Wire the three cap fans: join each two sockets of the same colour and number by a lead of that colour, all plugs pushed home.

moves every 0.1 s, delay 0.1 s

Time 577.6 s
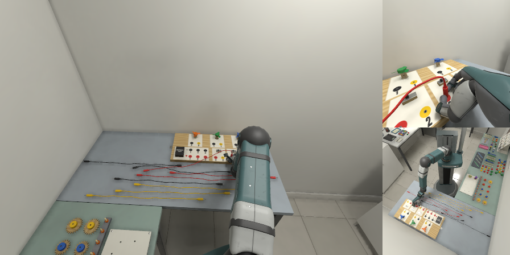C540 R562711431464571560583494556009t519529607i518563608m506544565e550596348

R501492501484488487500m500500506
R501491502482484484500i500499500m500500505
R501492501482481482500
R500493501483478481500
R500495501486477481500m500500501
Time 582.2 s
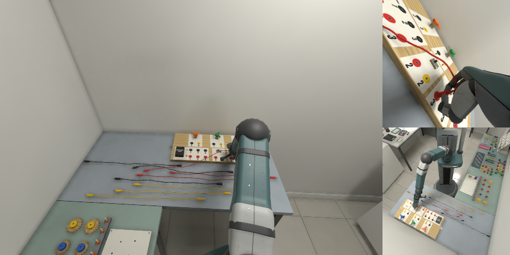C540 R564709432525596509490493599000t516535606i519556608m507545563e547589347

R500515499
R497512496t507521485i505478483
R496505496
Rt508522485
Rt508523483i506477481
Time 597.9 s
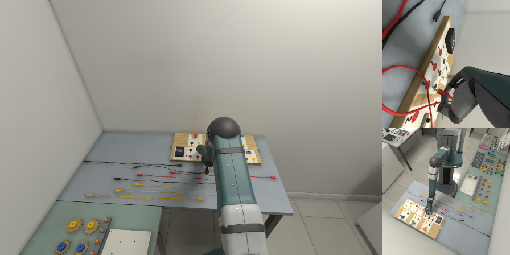C540 R526702437551561560424500564001t517534606i519556608m507545562e525588348

hold
hold
hold
hold
R501503501499503505500
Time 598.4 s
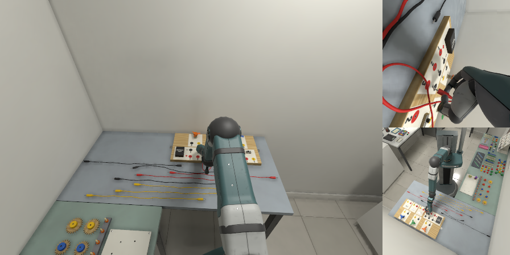C540 R526702437551561560424500564001t517534606i519556608m507545562e525588348

R502507501497506509500
R502508501497505508500
R501507500
R499505500
R499505499
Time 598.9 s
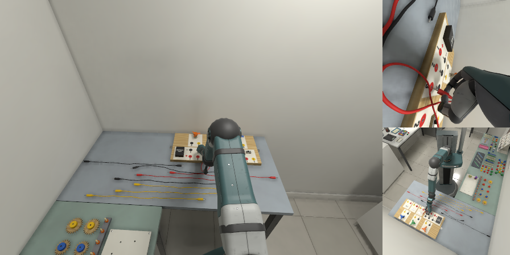C540 R526705437549568555428495569001t517534606i519556608m507545562e526590349

R499504499
R499503499
R499501498
R498501498
R496500496501499500500
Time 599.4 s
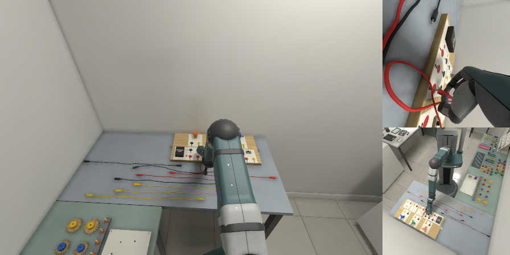C540 R526707436548568556428495569001t517534606i519556608m507545562e526591349

R495500494
R495500494499501502500t501506497i501494496
R495501495497502504500t501507497i501493496
R497503497t501509496i501492495
R500504499i502491495
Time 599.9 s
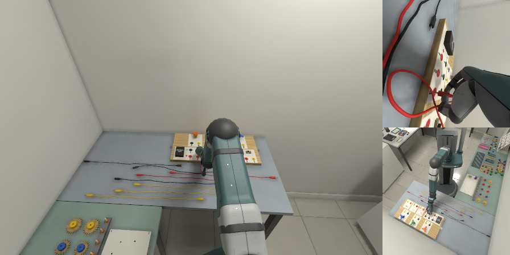C540 R524707434546570554429494570001t516535606i519556608m507545562e525590348

Rt502511495i502490494
Ri502489494
hold
R500501500
hold
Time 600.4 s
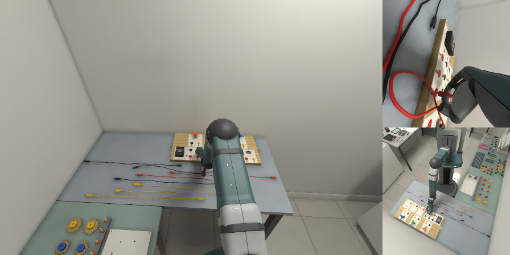C540 R524707434547570554429494570001t516535606i519556608m507545562e525590349

Rt503514492i503486491m500500501
Rt504522486i505480485
R499501499t505527481i506476479
R499503499i506475479
R500505500
R500507500t505527480
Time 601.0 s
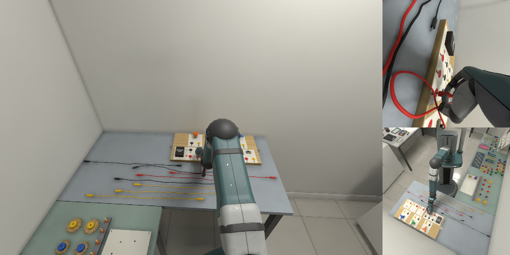C540 R524708434546570554429494570000t516535606i519556609m507545563e525591349

R500509499m500500499
R500511499
R500512500
R500510500
R500510500
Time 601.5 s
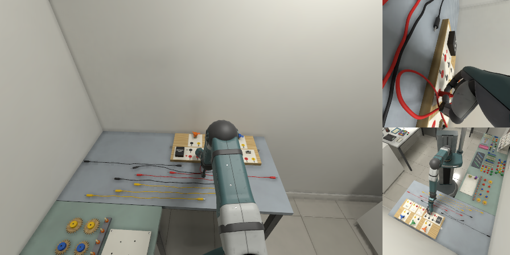C540 R523709435546570554429493570000t515536606i518556609m507545562e524593350

hold
hold
R500504501i507473478
R500499501499500500500
R500498501
hold
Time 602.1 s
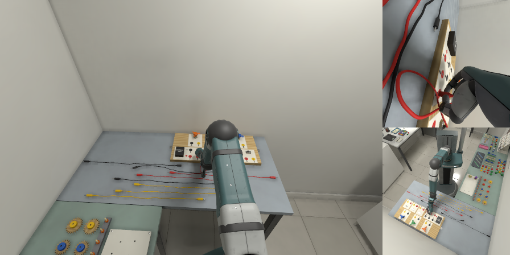C540 R523709434546571554429494570000t515536606i518556609m507545562e524592349

hold
R500501501
R500503501t504518489i504483486m500500503
Rt502499501i500505498m500499506
R500502501t500481503i497522501m500499510
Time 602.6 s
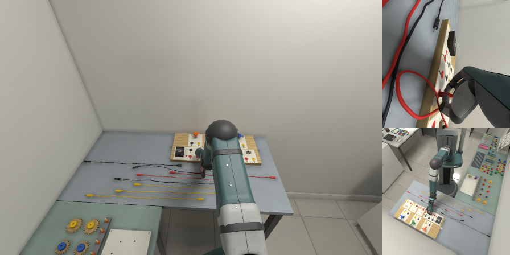C540 R523709434546570554429493570000t515536606i518556609m507545564e524592350

R500501501t498477503i496526501m500499509
R500497500t499478502
R496490494500499500500t500491500i499508500
R492484490500499501500i500501500m499500502
R491478487497502505500
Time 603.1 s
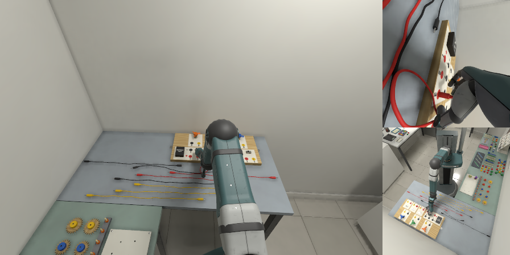C540 R522707432546571554428494569035t515512610i515581610m507543574e523588348

R495474487495506509500
R502474490492512515500
R509477495489517520500
R512478497487521522500
R514478498487522522500
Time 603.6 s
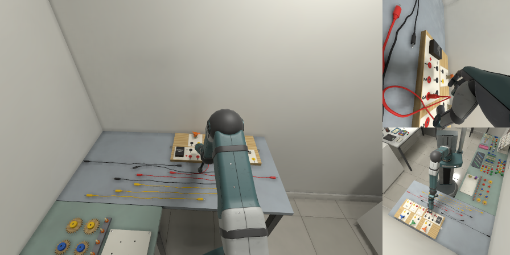C540 R522696427535586536445488583034t515513609i515581610m506543575e526574341

R515479497488523521500
R518481495489523519500
R532485487490522515500
R547492478492520510500
R556502473494515504500
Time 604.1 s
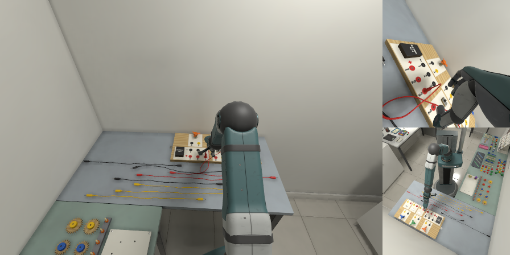C540 R533687421513599508486494599034t515513609i515581610m506543575e534566334

R556512472496510500500
R550525475497508498500
R541534480498507499500
R529533486499505499500
R519525491500503499500
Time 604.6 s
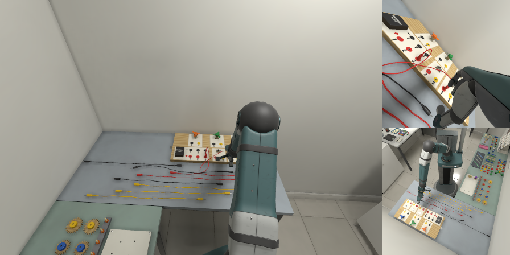C540 R557698409512599499504500600034t515513609i515581610m506543575e545570336

R510514495
R504505498
hold
hold
R500502500500501501500t501505497i501494497
